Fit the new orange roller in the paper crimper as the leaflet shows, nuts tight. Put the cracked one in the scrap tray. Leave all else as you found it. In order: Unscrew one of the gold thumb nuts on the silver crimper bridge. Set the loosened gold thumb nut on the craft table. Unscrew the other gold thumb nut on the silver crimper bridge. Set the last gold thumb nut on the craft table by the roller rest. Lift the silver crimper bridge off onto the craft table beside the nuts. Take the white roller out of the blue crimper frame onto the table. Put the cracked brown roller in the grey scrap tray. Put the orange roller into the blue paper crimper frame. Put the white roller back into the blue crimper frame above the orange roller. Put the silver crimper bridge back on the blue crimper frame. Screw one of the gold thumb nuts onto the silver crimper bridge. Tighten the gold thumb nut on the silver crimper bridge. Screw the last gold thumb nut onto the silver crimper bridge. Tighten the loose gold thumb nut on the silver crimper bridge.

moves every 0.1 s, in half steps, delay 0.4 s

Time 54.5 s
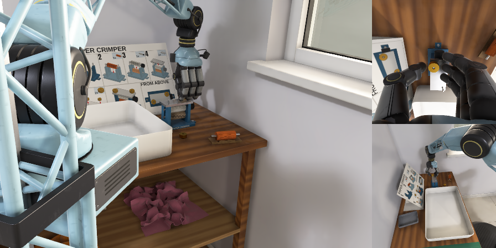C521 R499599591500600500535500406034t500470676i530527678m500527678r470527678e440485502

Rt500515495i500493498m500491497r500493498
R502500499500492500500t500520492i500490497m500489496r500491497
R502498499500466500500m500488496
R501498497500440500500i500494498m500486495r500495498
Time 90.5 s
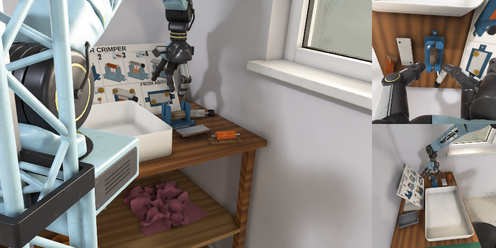C521 R491593581500600500448500586042t500467676i530625657m500531678r470624657e468465485

R502528499t500502500i500499501m500497500
R502552499t500506499i500495504m500491498r500496504
R500568500t500501500i500500501m500499500r500501500
R500574500t500499500i500501499
R500568500m500504501
R500550500
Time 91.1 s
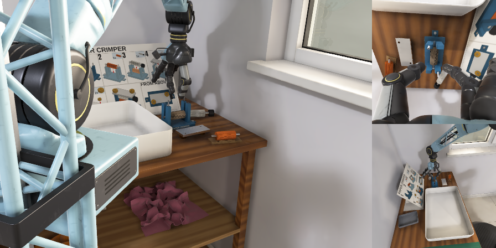C521 R491597581500600500448500586039t500468676i530624657m500530678r470624657e469468487

R500536500t500501500m500499500r500501499
R500522500t500504500m500496500
R500514500
R500506500t500504500m500496500
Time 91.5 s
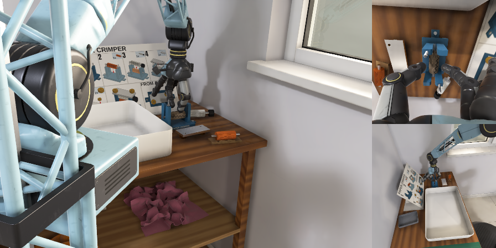C521 R491612581500600499449500586038t500468676i530624657m500529678r470624658e470475491

Rt500504500m500496500
Rt500504500m500496500
Rt500504500m500496500
Rt500502499i500500501m500496498r500501499
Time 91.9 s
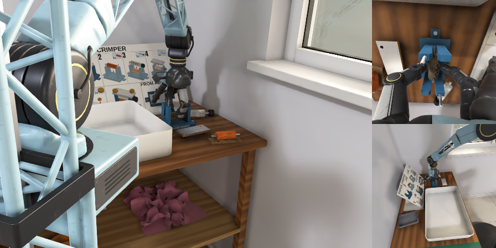C521 R491617581500600500449500586032t500471676i530624657m500526678r470623659e470477492

Rt500507497i500494505m500487495r500498502
R500498500t500512495i500493506m500480492r500494505
R500484500t500513495i500490508m500480492r500491507
R500468500t500513496i500494505m500480493r500491507
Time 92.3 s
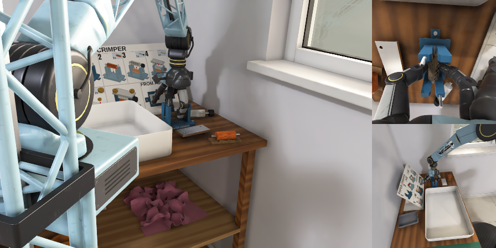C521 R491617581500600500449500586026t500474676i530624657m500524678r470623659e470477492

R500444500i500496503r500494504
R501428497i500498501r500497502
R502420499i500498501
R498424496
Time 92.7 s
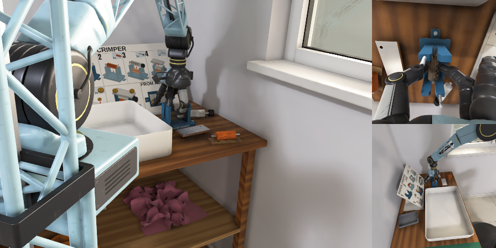C521 R491615581500600500448500586024t500475675i530612667m500522677r470613667e470475491

R485436492500498500500i500495503
R468446483500496500500
R445450473500492500500i500495503r500502499
R424450463498488501500
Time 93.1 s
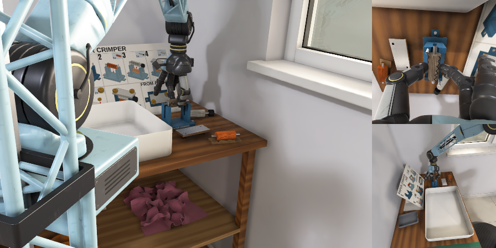C521 R491600581500600500448500586024t500475675i530609670m500522677r470606672e469467486

R409456460497482499500i500497501
R403466461499480498500
R401476462498480501500i500497501
R399480463498480501500i500495502
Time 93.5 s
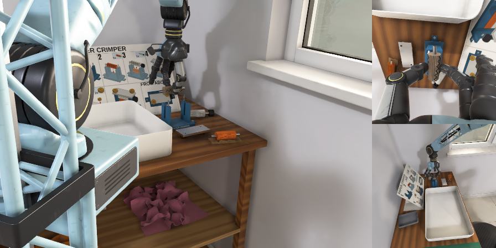C521 R483589577500600501445499583024t500475675i530604673m500522677r470606671e463457479

R396486466498480501500
R394490470498480501500i500495502
R396496474498480501500
R395500476500480500500
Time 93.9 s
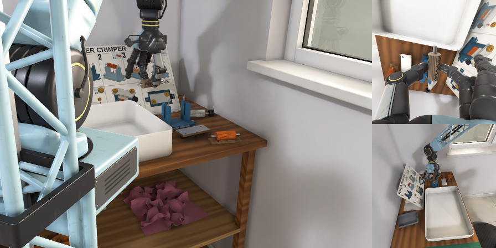C521 R463582569500600500434500575024t500475675i530600674m500522677r470608671e455448472

R392506480500480500500
R391508485498482501500e454500502
R393514491498482501500
R393520495501480502500
